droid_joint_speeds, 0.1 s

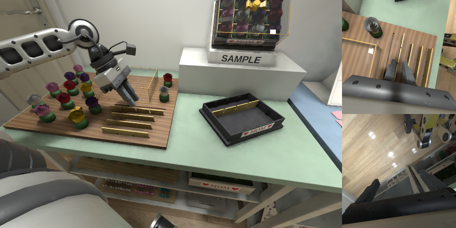R joints 133 105 -105 141 -75 115 -139, 221 -360 93, 0 0 -100, 0 100 0, 110. L joints 108 94 -99 117 -70 80 -44, 356 347 70, 17 -39 -91, -92 -40 0, 19. Torso joints 227. Base. Head 32 42. Camera 110 44 346, 62 39 -68, 53 -85 0

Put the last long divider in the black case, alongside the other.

[0.00, 0.00, 0.00, 0.00, 0.00, 0.00, 0.00, 0.00, -0.08, 0.01, -0.06, 0.00, -0.05, -0.11, -0.06, 0.83, -0.001, 0.000, 0.000, 0.00, 0.00, 0.00]
